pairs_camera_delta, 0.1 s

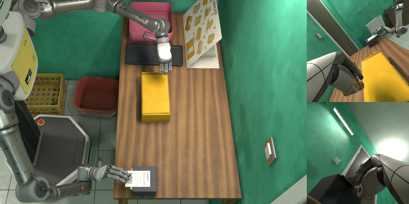R -123 346 1588, 94 34 -8, 11 -49 -86, 12, tips 16 35 134, 25 63 135, 6 63 135, -11 63 132. L 47 -162 1807, 2 72 69, -20 -68 71, 5, tips 17 -40 134, 25 -62 135, 6 -62 136, -11 -63 132. Base. Camera 2418, 4 -52 -85

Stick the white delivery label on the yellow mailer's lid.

R: position x=+0 y=+0 z=+0 rotation rx=-0.2 ry=-0.1 rz=+0.0 grip=-7 thumb thumb_x=+0 thumb_y=+3 thumb_z=+1 index index_x=+0 index_y=-5 index_z=+0 middle middle_x=+0 middle_y=-5 middle_z=+0 ring ring_x=+0 ring_y=-6 ring_z=+0 | L: position x=+0 y=+0 z=+0 grip=-1 thumb thumb_x=+0 thumb_y=+0 thumb_z=+0 index index_x=+0 index_y=+0 index_z=+0 middle middle_x=+0 middle_y=+0 middle_z=+0 ring ring_x=+0 ring_y=+0 ring_z=+0 | base forward=+0 left=+0 turn_left=+0.0
